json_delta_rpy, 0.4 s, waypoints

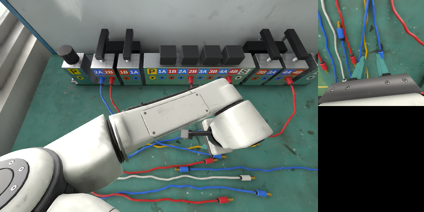R 570 37 69, 3 0 -100, 98 19 3, 30. Base. Head 0 67. Camera 500 195 543, 39 0 -92, 0 -100 0

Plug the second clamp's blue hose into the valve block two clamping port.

{"arm": {"position": {"x": -54.9, "y": -94.0, "z": -19.9}, "rotation": {"roll": -0.1, "pitch": 1.6, "yaw": -18.7}}, "base": {"forward": 0.1, "left": 0.0, "turn_left": 0.0}}
